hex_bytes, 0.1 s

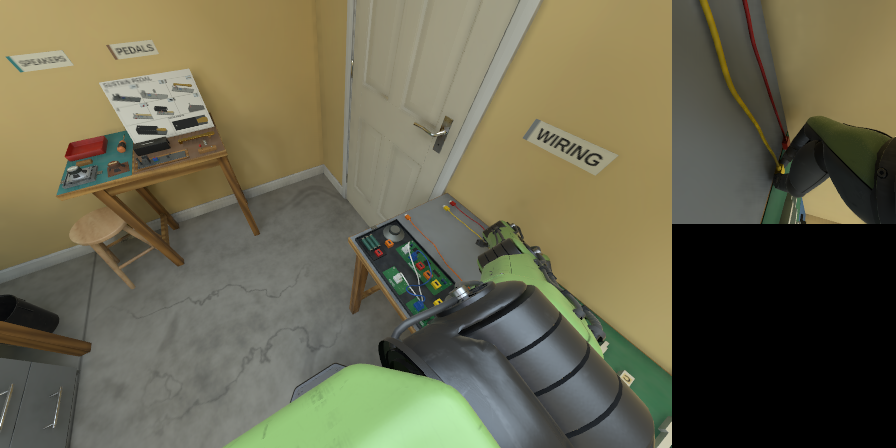R 642 688 301, 25 64 -73, 95 -1 32, 3, tips 15 34 124, 15 61 127, 6 44 73, -10 40 66. Base. Head -29 52. Camera 700, 0 78 62, 100 0 0

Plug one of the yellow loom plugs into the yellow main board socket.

7F48047F3800800800FFF80782D7EA80E7D97E9800800800800800800800800800800800
